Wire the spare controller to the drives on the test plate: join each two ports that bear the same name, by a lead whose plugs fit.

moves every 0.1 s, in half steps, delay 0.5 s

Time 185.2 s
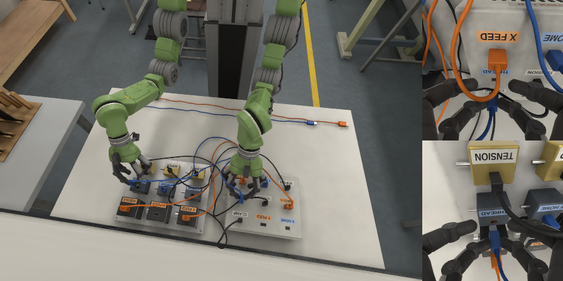C562 R427667302503586449599489488036t518474631i518526631m482517647r482491644e449642401 L518661288493587450599499485036t518526630i518474631m482487646r482514646e546640385

L501464494
L500454492
L500456492
L501466494
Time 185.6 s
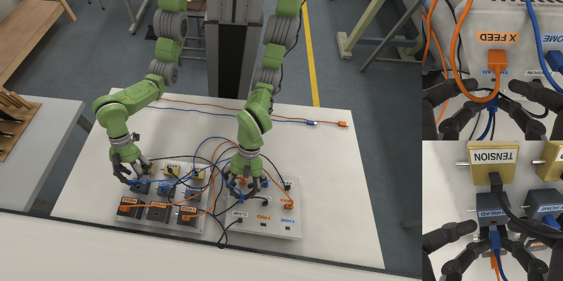C562 R427667302503586449599489488036t518474631i518526631m482517647r482491644e449642401 L518661288493586450599499485036t518526630i518474631m482487646r482514646e546640385

L502482498
L502492502
hold
hold
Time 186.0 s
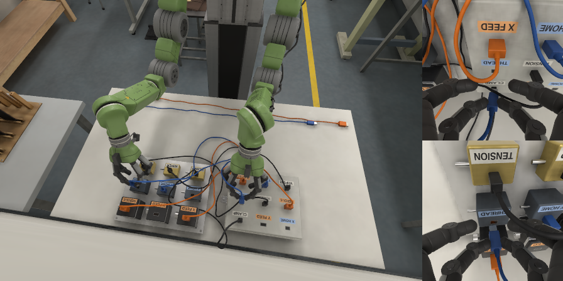C562 R427667302503586449599489488036t518474631i518526631m482517647r482491644e449642401 L518654286493587450599499485036t518526630i518474631m482487646r482514646e545636381

hold
L500488498
L499474494
L501462494507500503500
